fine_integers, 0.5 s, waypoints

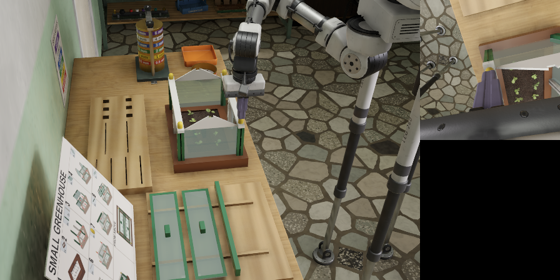R 605 40 186, 1 0 -100, 100 -1 1, 0. Base. Camera 906 1211 1013, -14 -78 -61, -99 17 1
60498,3994,18592,22282,21966,120,0,0,0,0

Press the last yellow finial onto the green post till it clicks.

60467,3983,18701,22321,22011,8,2600,-2,7,-1
